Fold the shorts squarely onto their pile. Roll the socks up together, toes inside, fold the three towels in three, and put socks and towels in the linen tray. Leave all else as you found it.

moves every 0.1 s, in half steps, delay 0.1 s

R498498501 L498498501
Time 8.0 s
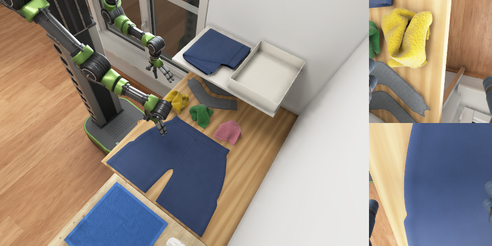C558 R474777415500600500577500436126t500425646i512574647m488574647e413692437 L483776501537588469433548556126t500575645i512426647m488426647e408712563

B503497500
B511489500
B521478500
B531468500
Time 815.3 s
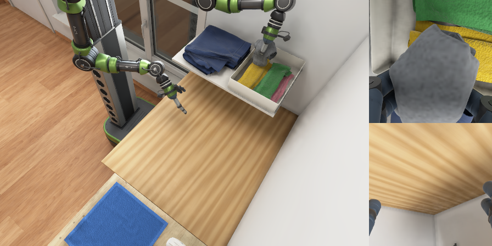C558 R514757443559581506490501599125t500428645i512571647m488571647e393706466 L610695478511597519451522416021t500520646i512481647m488483647e537656521

L484518478
L484518478
L482518479
L484520478
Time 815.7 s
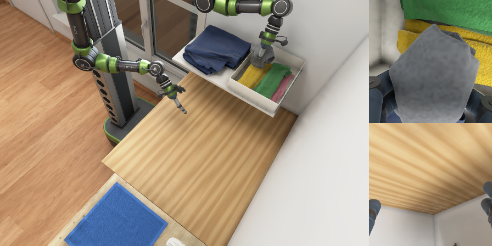C558 R514757444559581506490501599125t500428645i512571647m488571647e393706466 L608698475511597519451522416021t500520646i512481647m488483647e536657520

L484520480
L484522480
L484520480
L484522480
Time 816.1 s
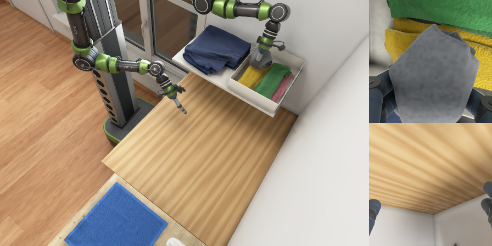C558 R514757443559581506490501599125t500428645i512571647m488571647e393706466 L606702471511597519451522416021t500520646i512481647m488483647e534658518

L484522480
L485522482498502501500
L485522482
L485522482496500501500
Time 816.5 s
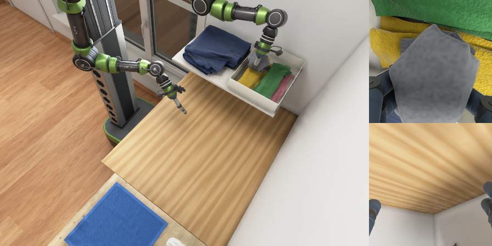C558 R514757443559581506490501599125t500428645i512571647m488571647e393706466 L604706467511598519451522416021t500520646i512481647m488483647e533659517

L485522482496500501500
L488524483494500502500
L488524485492500503500
L490520489492500503500
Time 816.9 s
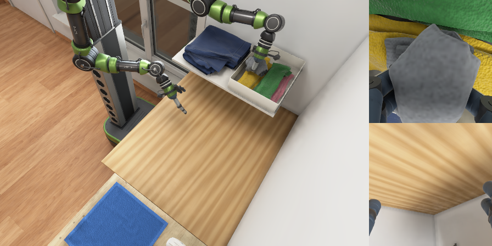C558 R513757443559581506490501599125t500428645i512571647m488571647e393706466 L602711464510598516451519415021t500520646i512481647m488483647e532659516

L491516493493500505500
hold
L496504499
hold
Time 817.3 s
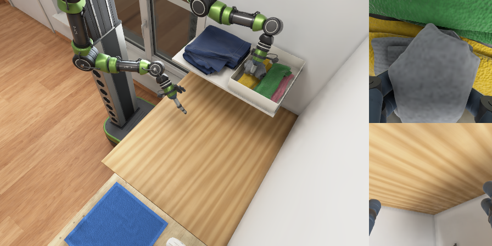C558 R514757443559581506490501599125t500428645i512571647m488571647e393706466 L601713462508599513450516415021t500520646i512481647m488483647e532660516

hold
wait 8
L499498504498500501500
L501498508494500502500
L505496513491500503500
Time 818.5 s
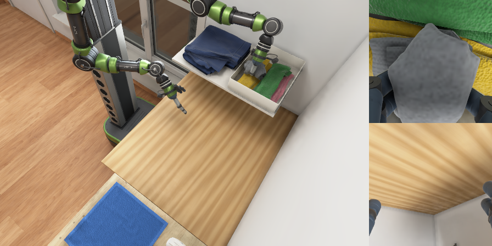C558 R513757443559581506490501599125t500428645i512571647m488571647e393706466 L601713463508599513450515415021t500520646i512481647m488483647e532660517

L506496517489500506500
L507496519488500507500
L507496521486500509500
L509498520484500510500
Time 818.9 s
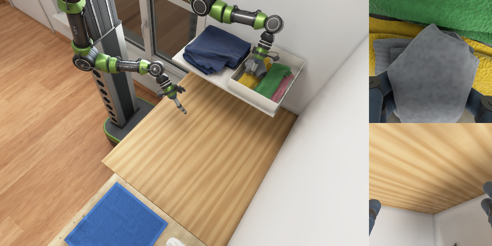C558 R514757443559581506490501599125t500428645i512571647m488571647e393706466 L603713465505600506450508414021t500520646i512481647m488483647e534660520

L509498518483500511500
L506498517484500508500
L503498514488500507500
L502498510
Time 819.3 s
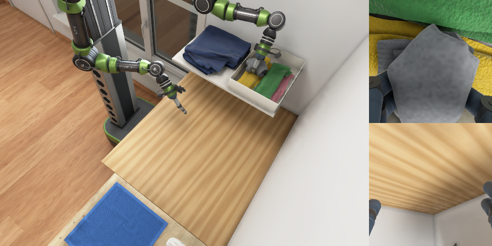C558 R514757443559581506490501599125t500428645i512571647m488571647e393706466 L604713467499600497450497414021t500520646i512481647m488483647e536660524

hold
hold
hold
L496496501
Lt500510502i500490502m500489502
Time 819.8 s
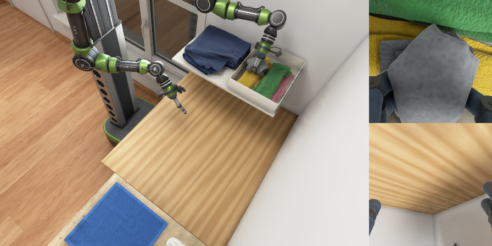C558 R514757443559581506490501599125t500428645i512571647m488571647e393706466 L605713468498600495450495414021t500520646i512481647m488483647e537659524

L496494501t500530503i500470503m500469503
L496494501t500542500i500458500m500459501
L496494501502500499500t500536498i500464498m500462498
L496494501
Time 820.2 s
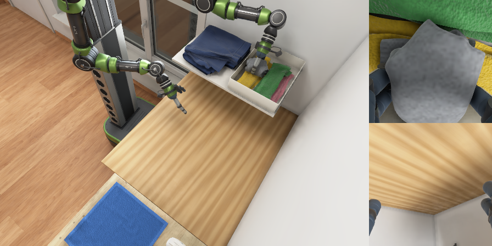C558 R514757444559581506490501599125t500428645i512571647m488571647e393706466 L605713468498600495450495414082t500551649i512451649m488453650e537659524

L496492501i500490498
L499492503
L499492503t500501499
hold
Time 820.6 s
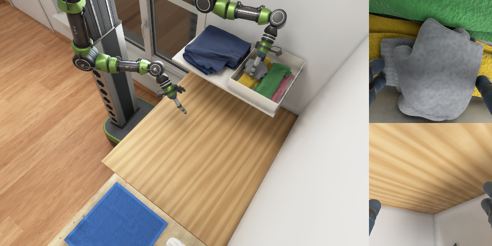C558 R514757443559581506490501599125t500428645i512571647m488571647e393706466 L605712468498600496450496414112t500565646i512436647m488436647e537659524

L496494501501500497500
L496494501
L496494501
L496494501502500499500
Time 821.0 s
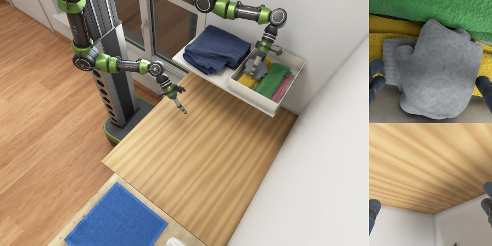C558 R514757444559581506490501599125t500428645i512571647m488571647e393706466 L605711468499600496450497414112t500565645i512436647m488436647e536660524

L497494503
L497494503
hold
hold
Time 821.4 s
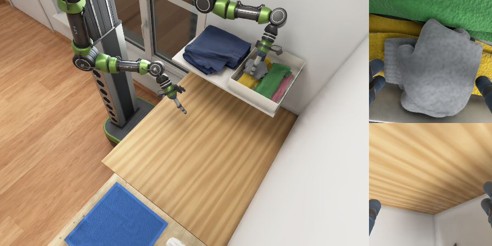C558 R514757443559581506490501599125t500428645i512571647m488571647e393706466 L605710469499600497450497414112t500565645i512436647m488436647e536660524

L496496501502500499500
hold
L498496501
hold
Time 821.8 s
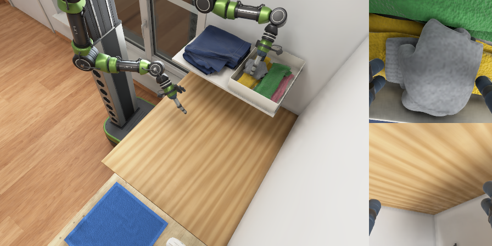C558 R514757444559581506490501599125t500428645i512571647m488571647e393706466 L605710469499600498450498414112t500565645i512436647m488436647e536659524

hold
L497498503502500499500
hold
hold
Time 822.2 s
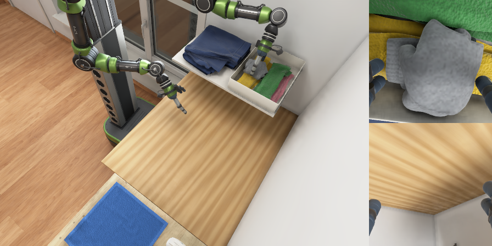C558 R514757444559581506490501599125t500428645i512571647m488571647e393706466 L605710469500600499450499414112t500565645i512436647m488436647e536659524

hold
L496498501501500497500
hold
hold
L499490503
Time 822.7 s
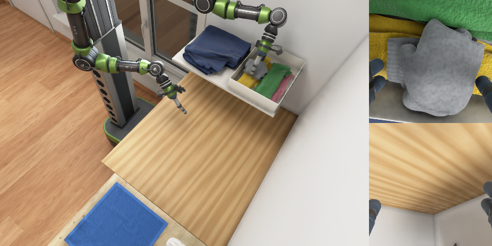C558 R514757444559581506490501599125t500428645i512571647m488571647e393706466 L605710469501600499450500414112t500565645i512436647m488436647e536660524

L499482503
L499470503
L496462501
L496452501
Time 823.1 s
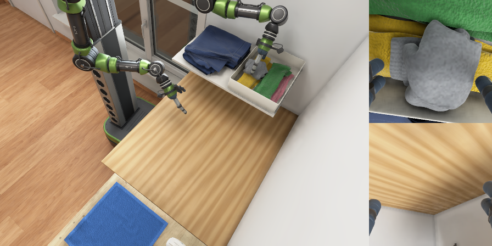C558 R514757444559581506490501599125t500428645i512571647m488571647e393706466 L605707469501600499450500414112t500565645i512436647m488436647e536659523

L496444501
L496438501504494499500
L496432499508488497500
L496428499509484495500
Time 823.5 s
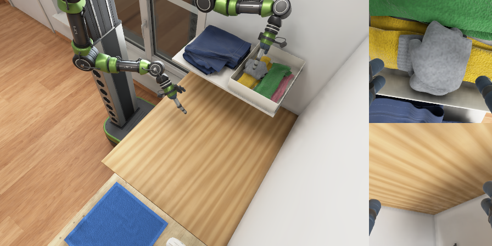C558 R514757444559581506490501599125t500428645i512571647m488571647e393706466 L605697469501600501452502412112t500565645i512436647m488436647e537658523

L496428499511482494500
L496434499509482497500
L496444501508484497500
L496462501504488499500
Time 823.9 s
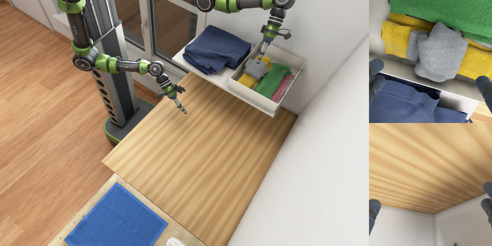C558 R513757443559581506490501599125t500428645i512571647m488571647e393706466 L605686469503600507461507408112t500565645i512436647m488436647e537655521

hold
hold
hold
hold
L495500498t500491500i500508500m500507500
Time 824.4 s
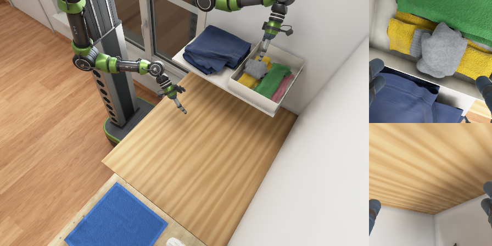C558 R514757444559581506490501599125t500428645i512571647m488571647e393706466 L605684469503600508464508407112t500565645i512436647m488436647e537655520

L492504496t500487500i500511500m500511500
L490506491t500488500i500511500m500511500
L488510490502500499500t500488500i500511500m500511500
L487510488t500488500i500511500m500511500
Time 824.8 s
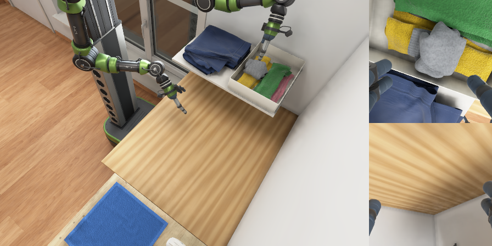C558 R514757444559581506490501599125t500428645i512571647m488571647e393706466 L604685468503600508464509407084t500550645i512449647m488449647e536656520

L487512488t500488500i500511500m500511500
L487512488t500488500i500512500m500511500
L487514488t500488500i500512500m500511500
L488514490t500488500i500512500m500512500
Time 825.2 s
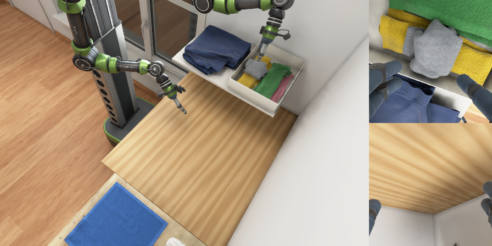C558 R514757443559581506490501599125t500428645i512571647m488571647e393706466 L602687466504600508464509407060t500538645i512461647m488460647e535657519

L488514490501500497500t500488500i500512500m500512500
L488516491t500488500i500512500m500512500
L490516491t500488500i500513500m500513500
L490516491t500490500i500513500m500513500
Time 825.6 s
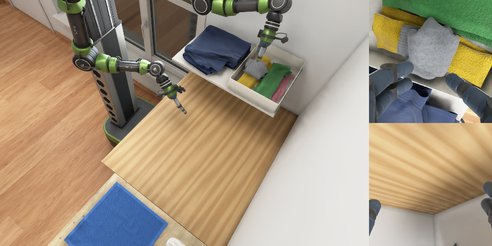C558 R513757443559581506490501599125t500428645i512571647m488571647e393706466 L601690463505599509464510407029t500522646i512477647m488476647e534658518

L490516491t500495500i500506500m500506500
L490516491t500497500i500505500m500506500
L490516491t500496499i500503499m500503499
L492516490t500499500
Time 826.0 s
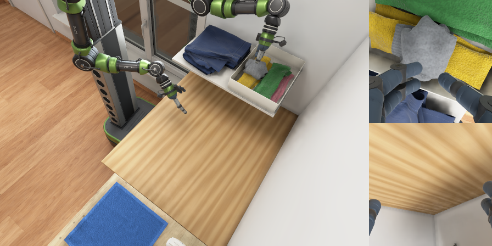C558 R514757443559581506490501599125t500428645i512571647m488571647e393706466 L600693462504599509464510407018t500517645i512483647m488482647e533659517

L493518492i500501500
L493518492m500501500
L492520495
L494520496
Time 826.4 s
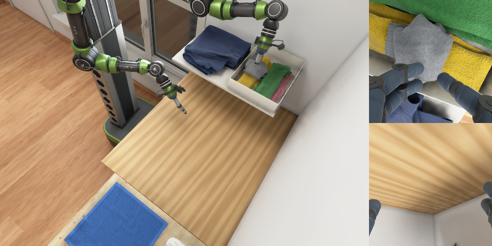C558 R514757443559581506490501599125t500428645i512571647m488571647e393706466 L599696460504599509464510407016t500517645i512483647m488484646e532660517

L495520498
L496520499
L496520499
L496520501500500500500
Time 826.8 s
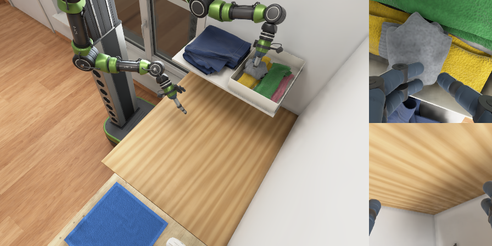C558 R514757443559581506490501599125t500428645i512571647m488571647e393706466 L599700460504599509464510407016t500517645i512483647m488484646e531661517

L498520501
L498520501
L498520501
L496520501
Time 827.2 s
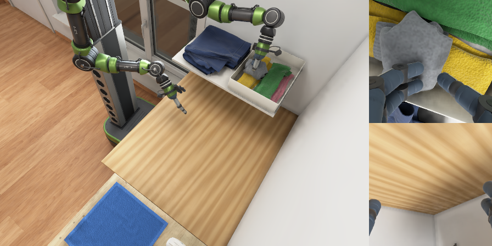C558 R514757443559581506490501599125t500428645i512571647m488571647e393706466 L599704460504599509464510407016t500517645i512484647m488484646e531662517

L496520501
L496516501
L496512501
hold
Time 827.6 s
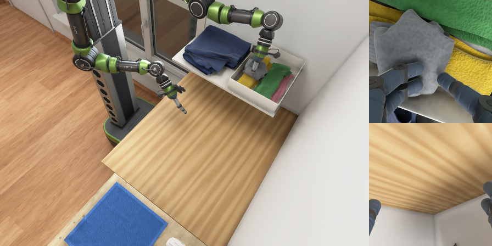C558 R514757443559581506490501599125t500428645i512571647m488571647e393706466 L599707459504599509464510407016t500517645i512484647m488484646e530663517

hold
L498500501
hold
hold
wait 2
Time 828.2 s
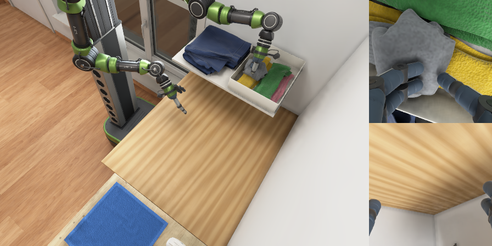C558 R514757443559581506490501599125t500428645i512571647m488571647e393706466 L599707459504599509464510407016t500517645i512484647m488484646e530663517

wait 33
L499498504
L503498508
L506500511
L509500514
L510500516
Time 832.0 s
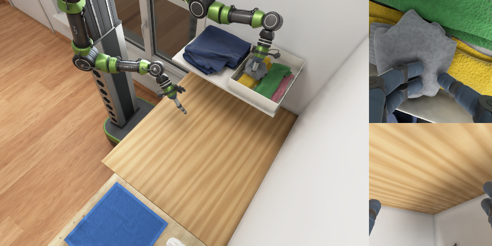C558 R513757443559581506490501599125t500428645i512571647m488571647e393706466 L600708461504599509464510407016t500517645i512484647m488484646e531662518

L510498516
L509498514
L509498514
L510498516
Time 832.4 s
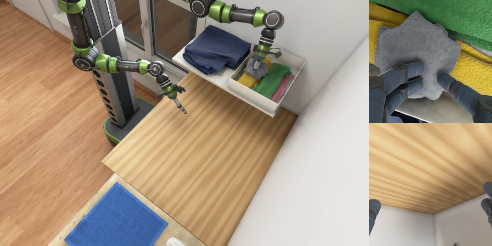C558 R514757443559581506490501599125t500428645i512571647m488571647e393706466 L602708463504599509464510407016t500517645i512484647m488484646e532662519

L512498515
L512498515
L512498515
L510498516
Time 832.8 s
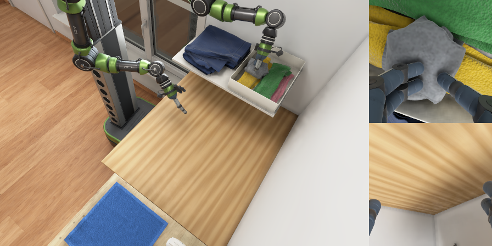C558 R514757443559581506490501599125t500428645i512571647m488571647e393706466 L604708465504599509464510407016t500517645i512484647m488484646e533661520

L510498516
L510498516
L509498514
L509498512
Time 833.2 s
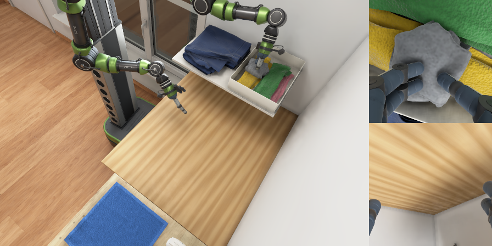C558 R514757443559581506490501599125t500428645i512571647m488571647e393706466 L606708467504599509464510407016t500517645i512484647m488484646e535660521

L506498511
hold
hold
hold
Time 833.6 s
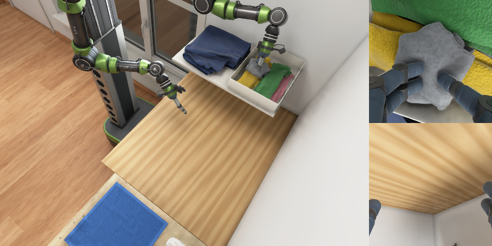C558 R514757443559581506490501599125t500428645i512571647m488571647e393706466 L607708469504599509464510407016t500517645i512484647m488484646e535659521

hold
L498498501
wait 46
L499498504
L500498506
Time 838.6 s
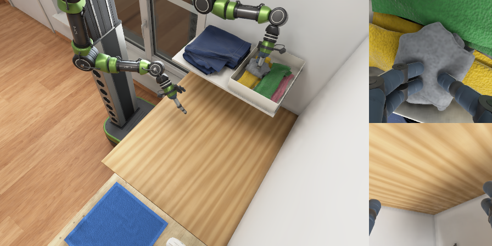C558 R514757443559581506490501599125t500428645i512571647m488571647e393706466 L608708469504599509464510407016t500517645i512484647m488484646e535659521

L503498509
L504498511
L507498512
L507498512
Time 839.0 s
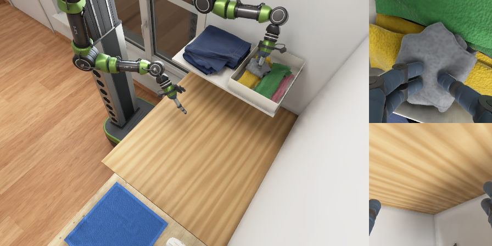C558 R514757443559581506490501599125t500428645i512571647m488571647e393706466 L609708470504599509464510407016t500517645i512484647m488484646e536658522

L506498511
L503498509
hold
hold
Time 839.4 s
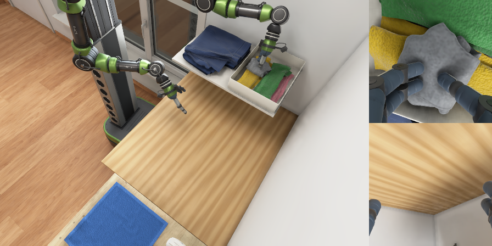C558 R514757443559581506490501599125t500428645i512571647m488571647e393706466 L610708471504599509464510407016t500517645i512484647m488484646e537657522

hold
hold
hold
hold
Lt500499500
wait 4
Lt500501500m500499500
L499494503t500510500i500491500m500491500
L499488504t500521500i500483500m500482500
L499478504t500527499i500476500m500475500
